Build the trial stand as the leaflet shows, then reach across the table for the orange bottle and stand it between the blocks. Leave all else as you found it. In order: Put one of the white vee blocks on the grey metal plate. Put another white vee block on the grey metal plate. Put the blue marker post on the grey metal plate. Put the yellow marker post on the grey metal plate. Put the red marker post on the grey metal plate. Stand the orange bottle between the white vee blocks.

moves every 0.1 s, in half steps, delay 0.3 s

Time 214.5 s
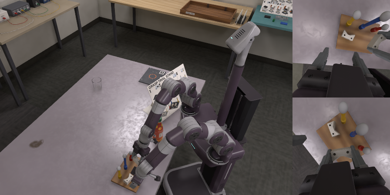C541 R488803459473594478436500577055e536697501 L487799424474594523547491588074e551697429

R497496595 L478556533497512504500
R499498563 L486536518
hold
L502500499499500503500
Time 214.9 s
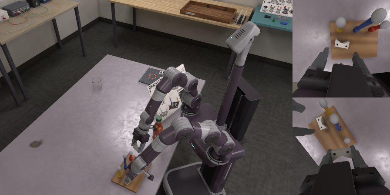C541 R488797475474594478436500577055e539688513 L482807433474594522562499578074e544703434

hold
hold
L496520506
L490540511
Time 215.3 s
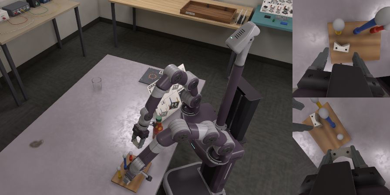C541 R487797483474594479436499577055e539687517 L480812435474594522564500577074e541707435

L490542511
L491536509
L493532508
L495528509
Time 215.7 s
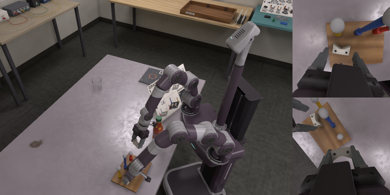C541 R487797483474594479436499577055e539687517 L478818437474594522564500577074e539710435

L496516506
hold
hold
hold
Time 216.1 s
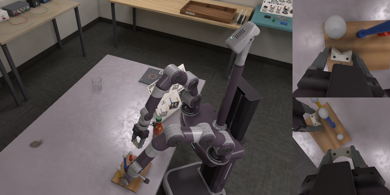C541 R487797483474594479436499577055e539687517 L476825439474594522564500577074e535717436

hold
hold
L502498499
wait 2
L503498501
hold
L503498501500500500460
L503498501500500500460
L503498501500500500460
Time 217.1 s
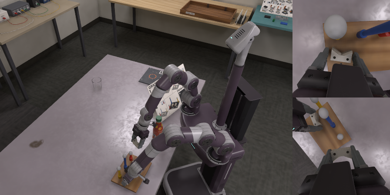C541 R487797483474594479436499577055e539687517 L476825438474594522564500577074e535717436

L500498500500500500490
R502492504 L500492500500500500490
R502456517 L503466501500500500490
R504416531 L508440503500498500500
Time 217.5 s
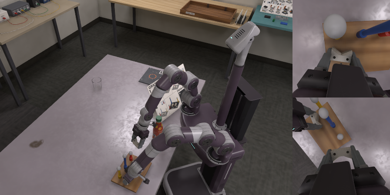C541 R487797483474594479436499577055e539687517 L477825439474594522564500577055e535717436

R506398539 L524434508500494500500
R504396540 L543444515501488497500
R502396537 L564460522499482494500
R502398537 L584474526498476492500
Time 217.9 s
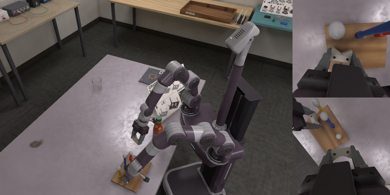C541 R487788486473594478436500577055e545682522 L477818438474594522563500578055e538712436

R500396538 L594478530499474494500
R503404534 L595478532499474494500
R504440522e519494513 L595478532499474494500e546450527
Re507498505 L597480531499474494500
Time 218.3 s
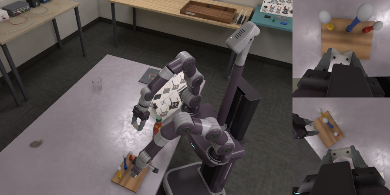C541 R488766494474594478436500577055e557674532 L490809443473595518552499585055e547699441

L594480530499474494500
R502498499 L597480531499472494500
L599480530499472494500
L593482526500476496500
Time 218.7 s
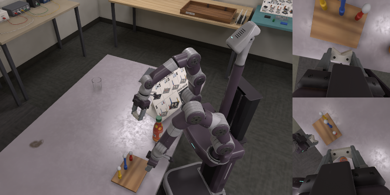C541 R488752499474594478436500577055e563672535 L510804450473596511534498594055e558688447

L557490517501486497500
L520498506501494497500
hold
hold
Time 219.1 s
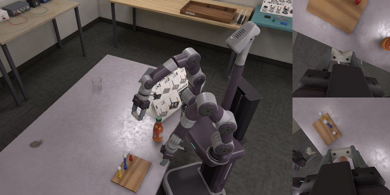C541 R488752499474594478436500577055e563672535 L530800456474597506514498599055e573680452

hold
L503498501
hold
hold
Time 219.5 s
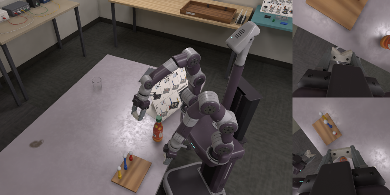C541 R488753499474594478436500577055e563672535 L532800457476597505511497599055e574680453

R502498499
hold
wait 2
B498499500
B494496501
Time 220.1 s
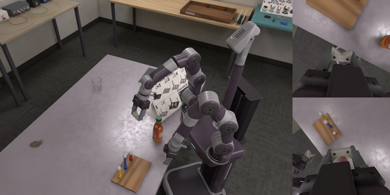C541 R488752499474594478436500577055e563672535 L532800457475597505512497599055e574680453

B490493502
B485490502
B481487503
B477484504
B473482504
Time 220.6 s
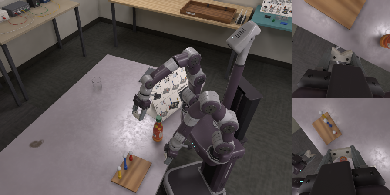C541 R490753500474594478435500576055e565672538 L534800459476597505511497599055e576680455

B470480505
B466477505
B462474506
B459472506
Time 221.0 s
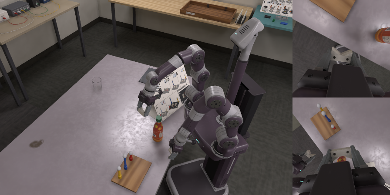C541 R497752509474594478435500576055e572672547 L542800468475597505510497599055e584680464

B456470507
B453468507
B450466508
B448465508
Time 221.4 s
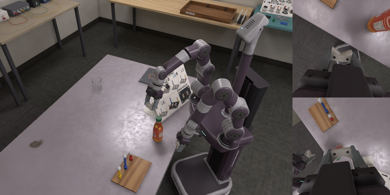C541 R509752522475594478433500574055e584672562 L555800482475597505508497600055e597680479

B446463509
B445462509
B442460509
B441460509
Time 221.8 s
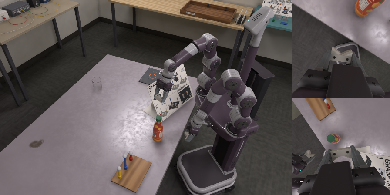C541 R525752541475594477432500573055e598672582 L572800502475597504506497600055e614680500

B440459509
B440459509
B439458510
B439458510
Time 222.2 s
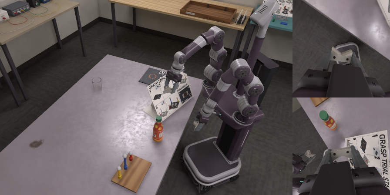C541 R543752563476594476430500571055e615672606 L590800525475597503503497600055e632680524

B439459509
B440459509
B441459510
B443461509
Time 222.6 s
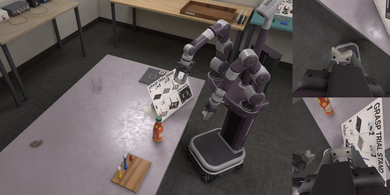C541 R561752587476594476427500569055e632672632 L610800550475597503500497600055e651680551

B443462509
B444462509
B447463508
B449465508
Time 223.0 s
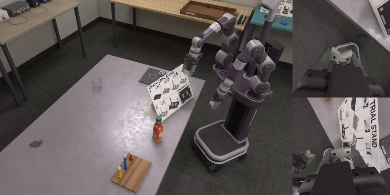C541 R578752611477594475426500567055e647672657 L628800576475597502497498600055e669680577

B451467508
B454469507
B457471506
B461473506
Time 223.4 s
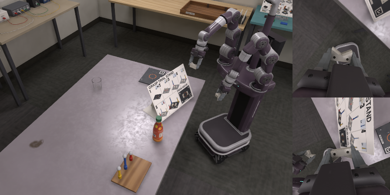C541 R593752632478594474424500565055e661672681 L644800599475597501495498600055e685680601

B465476506
B468478505
B471480504
B475483504
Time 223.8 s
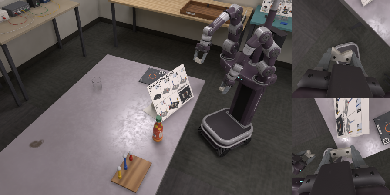C541 R605752650478594474423500563055e672672700 L656800618475597501493498600055e697680621

B479486504
B484489503
B488492502
B492495501
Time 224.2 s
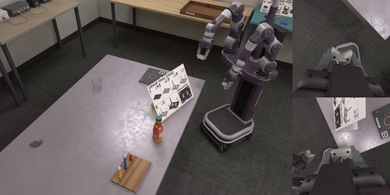C541 R612752663479594473422500562055e678672713 L664800631475597500491498600055e705680635

B496497500
B500497500
B504492500
B507484500
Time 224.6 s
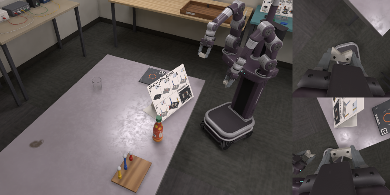C541 R615752668479594473421500562055e681672719 L667800637475597500491498600055e709680640

B509476500
B512469499
B515463499
B518456499
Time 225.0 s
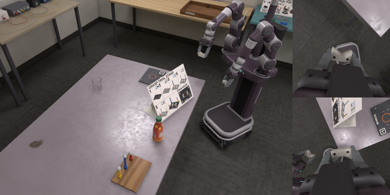C541 R614752669479594474421499562055e678672722 L666800638475597500491497600055e706680643

B520451500
B522446500
B523442499
B524439499
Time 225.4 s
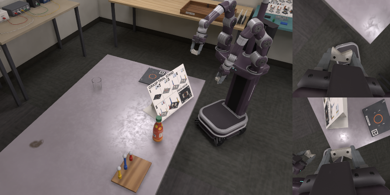C541 R599752681479594474421500562055e665672733 L651800650475597500491497600055e692680654

B525437499
B526436499
B526436499
B525436499
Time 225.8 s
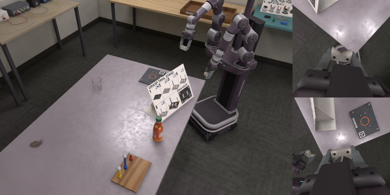C541 R578752699479594474421500562055e644672750 L630800667475597500491497600055e671680671

B525437499
B524440499
B523443499
B521447499
